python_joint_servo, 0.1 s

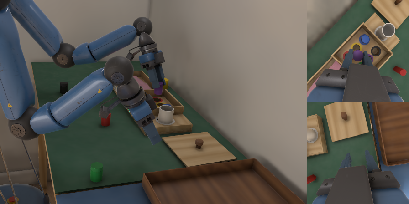R joints 28 8 126 15 -107 -21, 490 -374 89, 50 1 -87, 1 -100 -1, 45. L joints -18 35 88 16 -100 -31, 637 -26 106, 26 -37 -89, -81 -58 0, 31. Torso joints 547. Base. Camera 156 -1178 563, 35 85 -39, 94 -33 11
right.servo_j([0.493, 0.133, 2.208, 0.258, -1.862, -0.363])
right.gripper.move(0.045)
left.servo_j([-0.309, 0.603, 1.537, 0.283, -1.746, -0.535])
left.gripper.move(0.031)
torso.move(0.547)
base.move(0.000, 0.000, 0.000)

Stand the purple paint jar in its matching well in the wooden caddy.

left.servo_j([-0.320, 0.564, 1.609, 0.324, -1.803, -0.607])
left.gripper.move(0.027)
